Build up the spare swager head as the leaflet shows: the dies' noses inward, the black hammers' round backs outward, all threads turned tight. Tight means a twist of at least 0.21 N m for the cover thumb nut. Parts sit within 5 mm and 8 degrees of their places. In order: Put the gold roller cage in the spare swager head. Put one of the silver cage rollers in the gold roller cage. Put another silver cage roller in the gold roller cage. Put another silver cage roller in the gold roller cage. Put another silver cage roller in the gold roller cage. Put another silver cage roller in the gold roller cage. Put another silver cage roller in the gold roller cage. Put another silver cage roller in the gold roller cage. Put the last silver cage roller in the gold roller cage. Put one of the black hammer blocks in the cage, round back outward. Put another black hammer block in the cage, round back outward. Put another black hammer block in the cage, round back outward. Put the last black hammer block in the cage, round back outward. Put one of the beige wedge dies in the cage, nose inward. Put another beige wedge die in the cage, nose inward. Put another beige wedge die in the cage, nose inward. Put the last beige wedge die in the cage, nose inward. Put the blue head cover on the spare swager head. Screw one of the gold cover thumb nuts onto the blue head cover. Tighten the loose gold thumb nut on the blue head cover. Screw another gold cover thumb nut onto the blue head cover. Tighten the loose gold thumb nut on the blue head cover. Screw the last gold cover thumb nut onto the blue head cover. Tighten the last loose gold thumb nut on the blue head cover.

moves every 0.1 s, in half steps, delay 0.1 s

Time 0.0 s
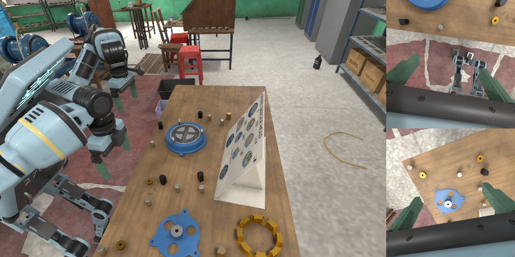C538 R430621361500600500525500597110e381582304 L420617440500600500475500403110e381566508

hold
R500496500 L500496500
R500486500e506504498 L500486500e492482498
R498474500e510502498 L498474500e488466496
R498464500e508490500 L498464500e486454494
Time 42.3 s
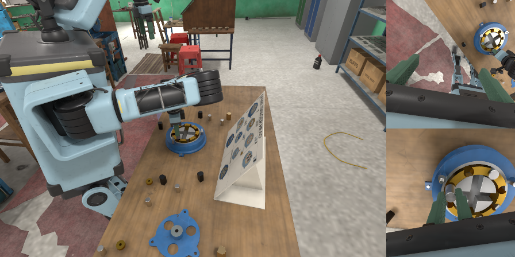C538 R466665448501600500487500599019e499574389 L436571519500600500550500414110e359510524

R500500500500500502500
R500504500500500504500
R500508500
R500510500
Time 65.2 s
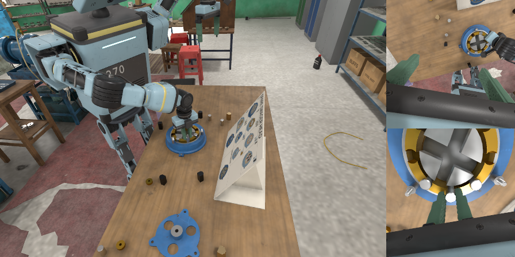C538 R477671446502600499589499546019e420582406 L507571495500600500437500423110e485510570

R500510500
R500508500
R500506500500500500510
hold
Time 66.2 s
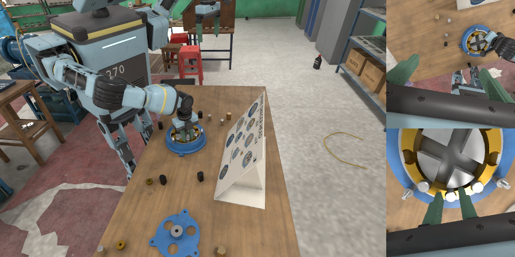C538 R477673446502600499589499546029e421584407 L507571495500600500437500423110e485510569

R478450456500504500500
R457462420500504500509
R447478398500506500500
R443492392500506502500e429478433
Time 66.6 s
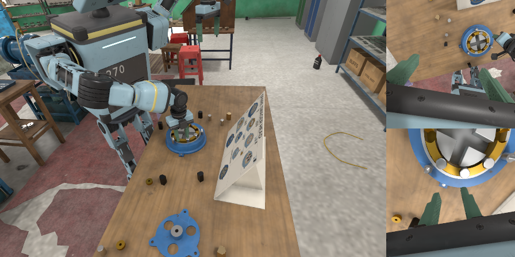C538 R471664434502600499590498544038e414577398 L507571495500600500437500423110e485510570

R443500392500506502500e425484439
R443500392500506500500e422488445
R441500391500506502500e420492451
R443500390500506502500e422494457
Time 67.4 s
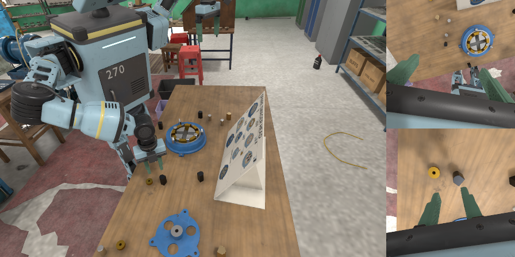C538 R445663387502600500594499535038e380572376 L507571495500600500437500423110e485510570

R443500392500506502500
R443500392500506500500
R443500392500506500500
R443500390500506500500
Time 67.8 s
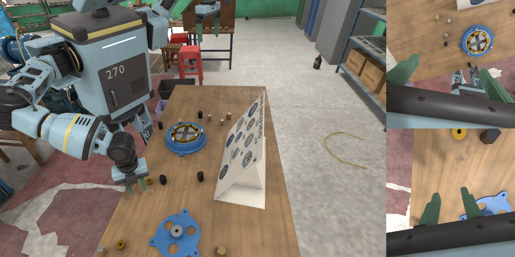C538 R432663364501600500595499531038e366573372 L507571495500600500437500423110e485510570

R443500392500506500500e470504496
R441502393500506502500
R443502392498506502500
R445508396498506500500
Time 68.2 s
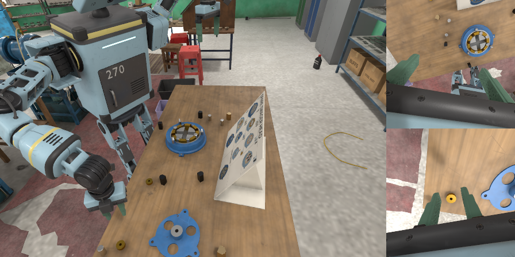C538 R419664340500600501596500527038e358574371 L507571495500600500437500423110e485510570

R457524418500506500500
R467542442500506500500
R486544470
R496536490498502500500
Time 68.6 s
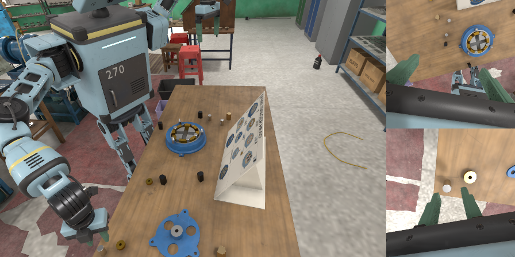C538 R410670324500600501597500523038e359581372 L507571495500600500437500423110e485510570

R502520500
R500508500
hold
hold
R494510500
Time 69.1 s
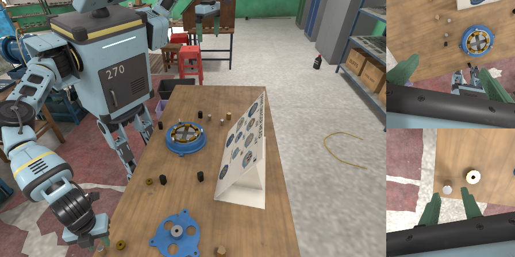C538 R410673323500600500597500522038e362584372 L507571495500600500437500423110e485510570

R488522500
R490530500
R498530500
R500520500
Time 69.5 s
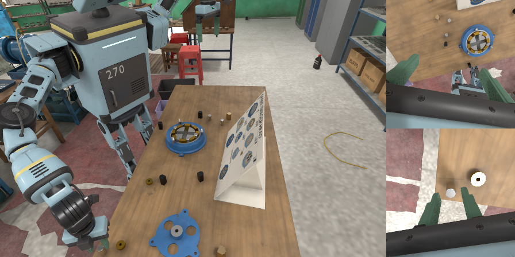C538 R408677323500600500597500522038e361586373 L507571495500600500437500423110e485510569

hold
R500498500500502500500
R500500500500502500462
R500500500
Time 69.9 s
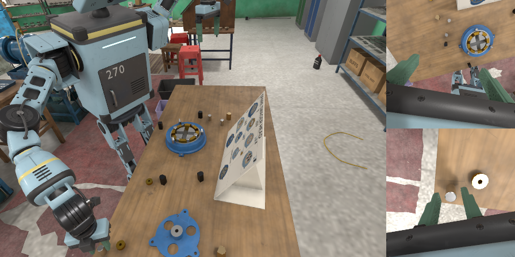C538 R408680323500600500598500522038e363588373 L507571495500600500437500423110e485510570

hold
hold
hold
hold
R500482500
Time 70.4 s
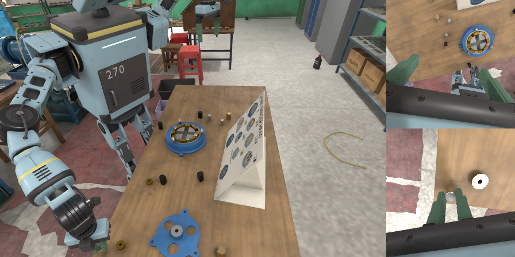C538 R408680323500600500598500522019e362588373 L507571495500600500437500423110e485510569

R500460500
R500428498
R502408506e472442492
R512408534e466436494
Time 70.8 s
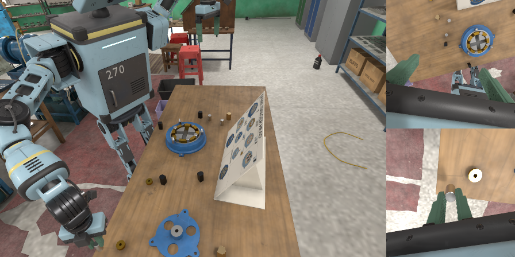C538 R408669323500600500598500521019e359583372 L507571495500600500437500423110e485510570

R525426570
R535458602
R543484618
R547498626
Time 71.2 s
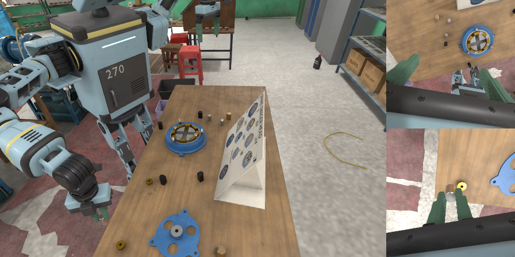C538 R415656340500600500598500521019e351571371 L507571495500600500437500423110e485510569

R547500626e520486500
R545500626
R545500626500498500500
R545500626
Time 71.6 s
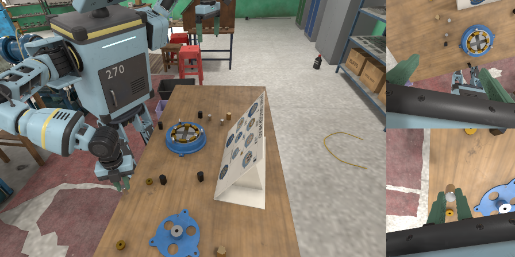C538 R425656367500600500598500521019e354569371 L507571495500600500437500423110e485510569

R547500628e566492505
R545500626e574492511
R545500624e580496515
R547496626e586498523
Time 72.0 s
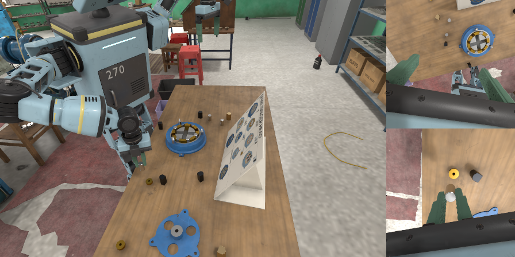C538 R435656395500600500598500522019e368567373 L507571495500600500437500423110e485511569

R545502626e592506529
R547498626e594504537
R545500626e596506547
R545500626e596510555
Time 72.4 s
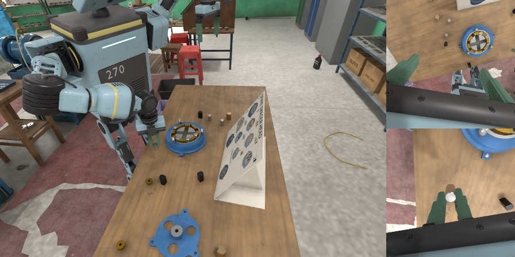C538 R445656422500600500598500522019e388568379 L507571495500600500437500423110e485510569

R545500626e595512563
R543506620e589516567
R539510606e575518569
R529526578e554526556
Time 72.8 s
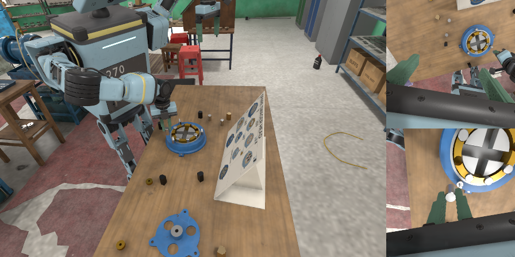C538 R455657448500600500598500522019e409570393 L507571495500600500437500423110e485510569

R516540546
R506540520
R502522504
R500510498
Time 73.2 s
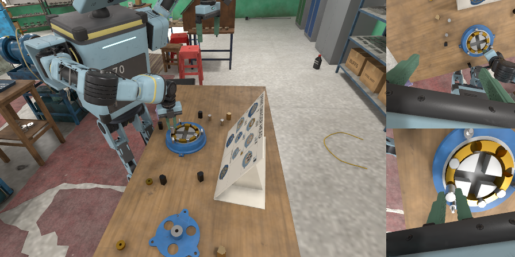C538 R459664457500600500598500522019e417576402 L507571495500600500437500423110e485510569

hold
hold
hold
R500500502502500500500
R500504502
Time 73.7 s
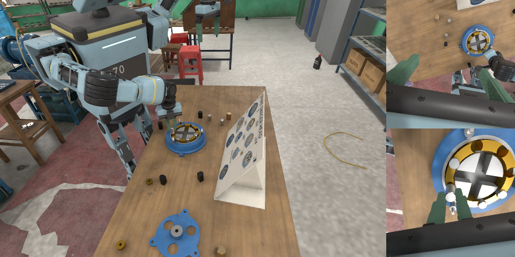C538 R459665457500600500598500522019e417577402 L507571495500600500437500423110e485510570

R500508502502500500500
R500510502
R500510500
R500510500
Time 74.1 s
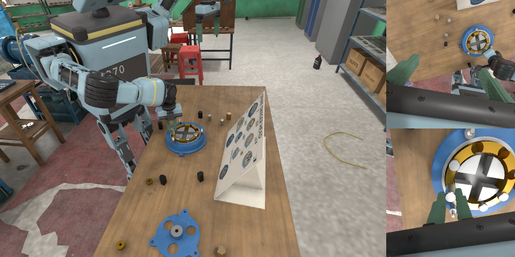C538 R459667458500600501598500522019e417578402 L507571495500600500437500423110e485510570

R500510500
R500512500
R500512500
R500510500
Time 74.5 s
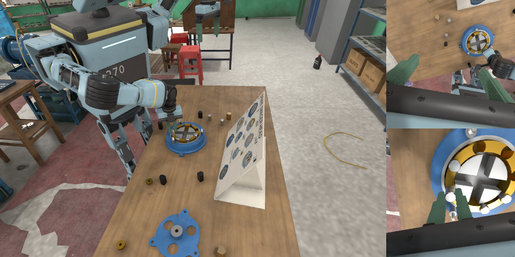C538 R459669457500600501598500522019e417580402 L507571495500600500437500423110e485510570

R500510500
R500510500
R500510500
R500510500
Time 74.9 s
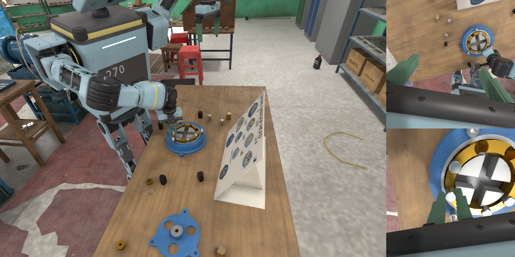C538 R459672457500600501598500522019e417582402 L507571495500600500437500423110e485510570

R500510500
R500508500
R500504500500500500510
hold
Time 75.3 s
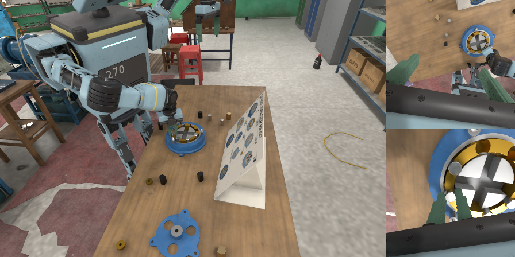C538 R459674457500600501598500522020e418583403 L507571495500600500437500423110e485510570

hold
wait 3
R498476500
R496452494
R488434464500502500500
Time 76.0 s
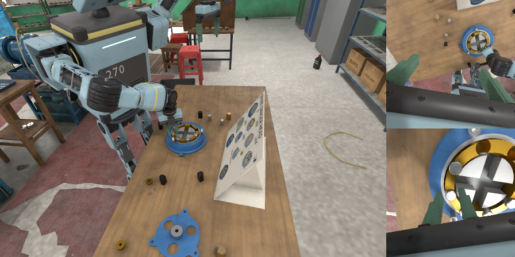C538 R458672457500600501598500522029e417582402 L507571495500600500437500423110e485510569

R475426430500504500522
R465428404500504500500e427440431
R459438392500504502500e415446433
R457442388500504502500e407454437
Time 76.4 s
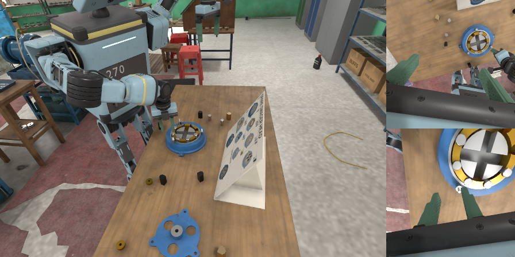C538 R454657444501600501598499520046e407571391 L507571495500600500437500423110e485510570

R459444390500504502500e401462443
R459442388e400466451
R459442388498504500500e400468463
R457444388e400474471
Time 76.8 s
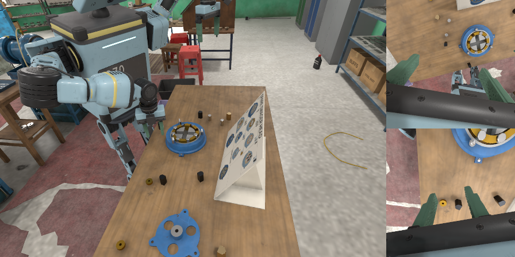C538 R444644420500600501598499517051e385561379 L507571495500600500437500423110e485510570

R459442388498504502500e404478479
R459442388500504502500e412484485
R459442388500504502500
R459444390
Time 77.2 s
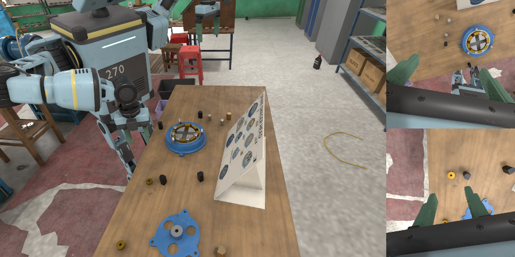C538 R435631396500600501599499514051e364557373 L507571495500600500437500423110e485510569

R459442390498504500500
R459444394
R463448402498504502500e462490504
R471456418e476488504
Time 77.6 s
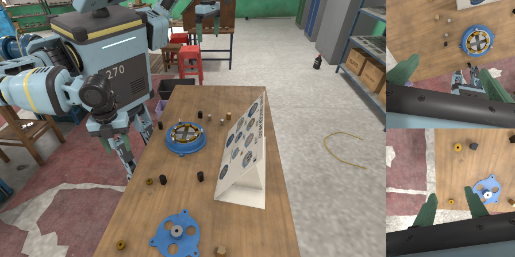C538 R425619372500600501599499512051e349556373 L507571495500600500437500423110e485510570

R479468438e488494502
R488486466500502502500e494498500
hold
hold
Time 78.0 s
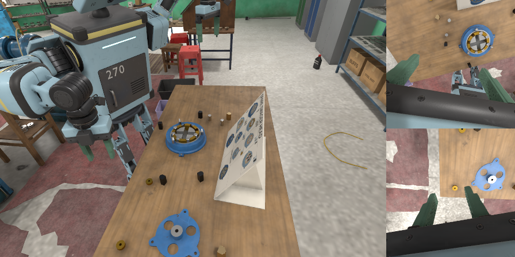C538 R420611359500600501599500510051e346554373 L507571495500600500437500423110e485510570

hold
hold
L504504504500502498500
L510508516502504496500e492496512
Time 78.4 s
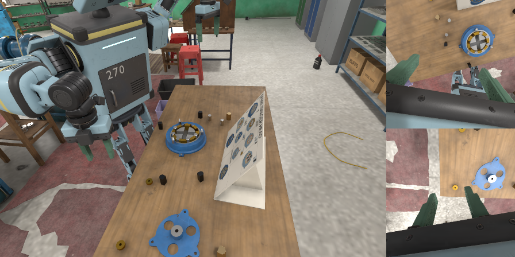C538 R420611359500600500599500510051e346554373 L507571495500600500437500423110e485511570

L518514532502506492500e486494522
L524522548502510488500e480494534
L529530562504514484500e476496542
L529534572506518484500e472498548
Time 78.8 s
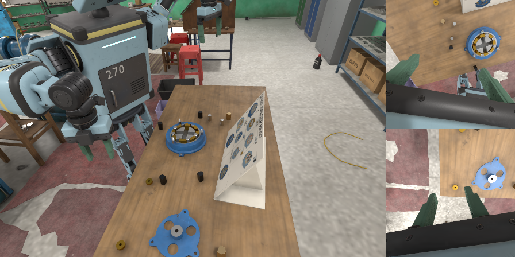C538 R420611359500600500599500510051e346554374 L511574501506600501433505426110e483510574

L525536576506522486500e468502554
L519540574504524486500e468504554
L511540570504524488500e470508552
L503536562504524492500e470508548
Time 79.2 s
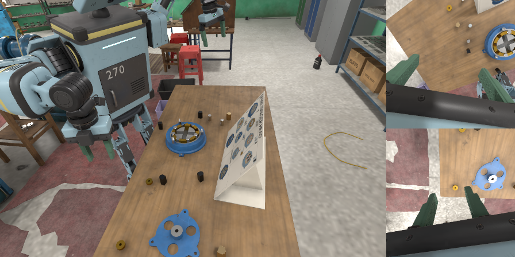C538 R420612359499600501599501510051e346554373 L517582518517598503423515438110e477510585

R498504500500500500500 L496538550504520496500e478510536
L496528534502516496500e482508528
L496516520502512496500e488504518
L498508510e496502508
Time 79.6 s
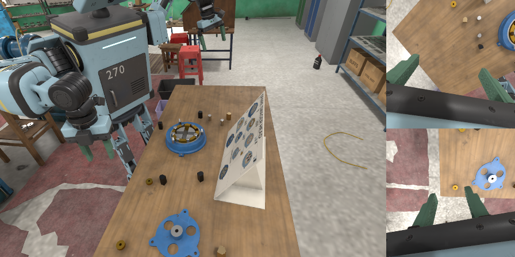C538 R420611359500600500599500510051e345554373 L516589529522597501415520451110e471512595

Le498500502
hold
hold
hold
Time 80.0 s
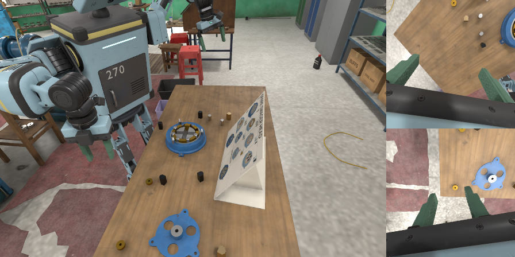C538 R420612359500600500599500510051e345554373 L516590530523597501414521453110e471513596

hold
L502502504498498500500
L506504510496494502500
L510508518496490502500e504518522
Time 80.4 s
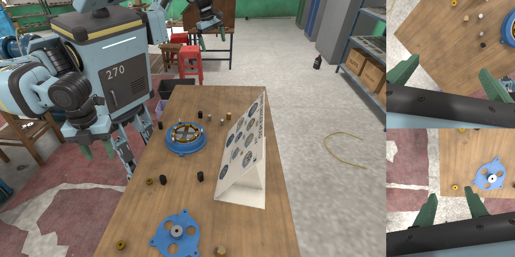C538 R420611358500600500599500510051e345554373 L516590530523597501415521452110e471513596

L514512526494486502500e506526530
L518518530492484502500e506534536
L520524534490480504500e508544540
L518532536490478506500e510554544
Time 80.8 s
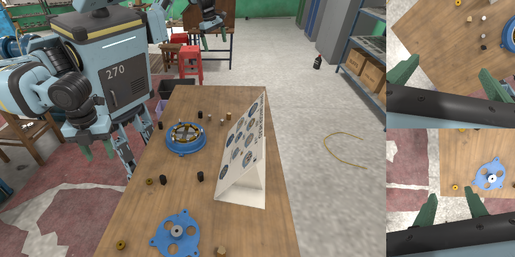C538 R420611359500600500599500510051e345554374 L519593535522598498419517444110e472518602

L518540536488476508500e512562546
L516550534488476508500e514570544
L514560528490476510500e520580540
L510570518490478514500e526588532
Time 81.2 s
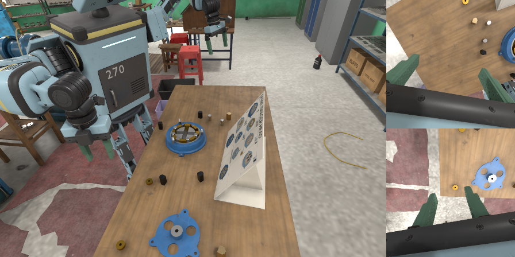C538 R420611359500600500599500510051e345554374 L523601543517598493430507429110e474532612

L504578506490480514500e528592524
L500582494492482514500e532596514
L494586480494484516500e538598502
R500500500 L490586468496488516500e542596488
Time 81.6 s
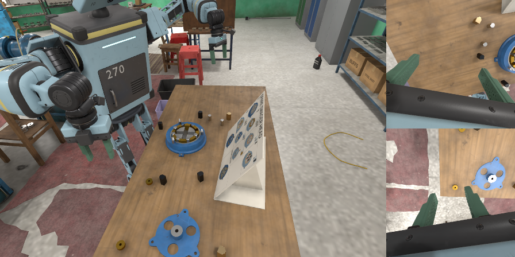C538 R420611359500600500599500510051e345554374 L524618545508599487442494419110e481552617

L486582456498492514500e544592480
L480580444500496512500
L475574436502500510500e546582456
L473568432504502508500e546572448
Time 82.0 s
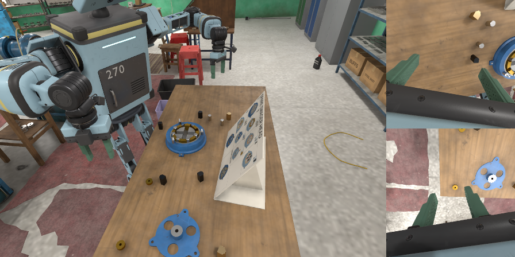C538 R420611359500600500599500510051e345554374 L521636536498599486448486415110e490572613

L475556426506506504500e545560440
L473548430506508502500e541550436
L473542432508508500500e537542436
L475538438508508498500e535534434
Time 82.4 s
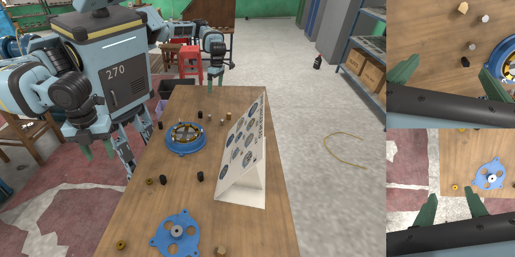C538 R420611359500600500599500510051e345554374 L516649521493599489446487417110e500586600

L479526442506508494500e529522438
L480522450508508494500e525516442
L484514456506508492500e522510446
L488512464506506494500e516506456
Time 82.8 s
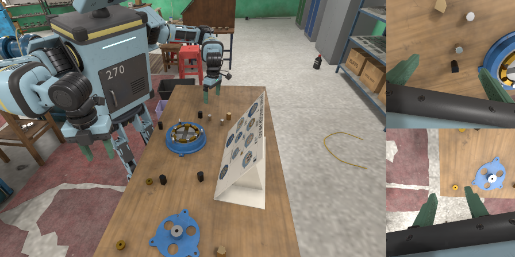C538 R420611359500600500599500510051e345554373 L510656508495600496441494420110e506592586

L492510472504506494500e512504464
L494504480502504494500e510502474
L494506488502502498500e506502484
hold
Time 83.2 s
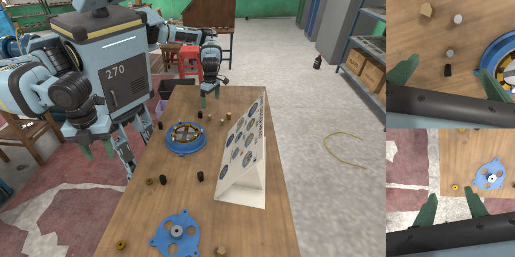C538 R420612359500600500599500510051e346554373 L508658502500600500437499422110e509593578

hold
hold
hold
L500502500500500500460
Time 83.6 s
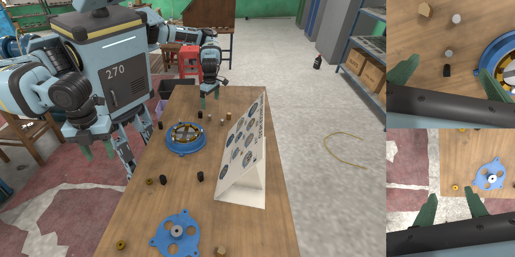C538 R420612359500600500599500510051e346554374 L508659502500600500437500422110e509593577

L498522502500500500460
L496544504500500500460
L496552506500500498460
L496552506500500498465
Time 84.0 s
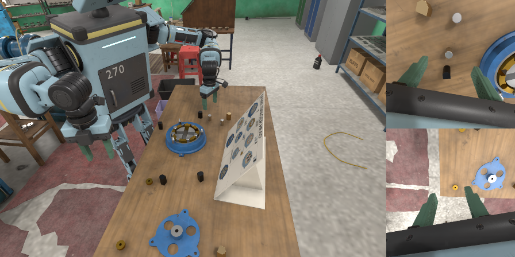C538 R420611359500600500599500510051e345554374 L508663502500600500437500422073e509595577

L498546506
L500536504
L498520502
hold
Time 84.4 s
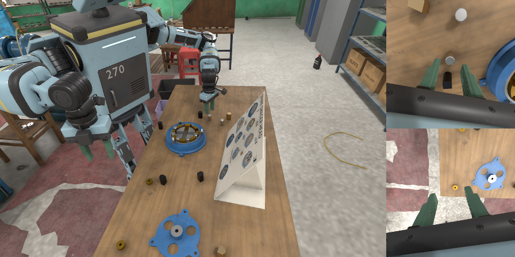C538 R420611359500600500599500510051e345554374 L507673503500600500437500422038e508599577

hold
L500522502
L500542502500500502500
L498536502
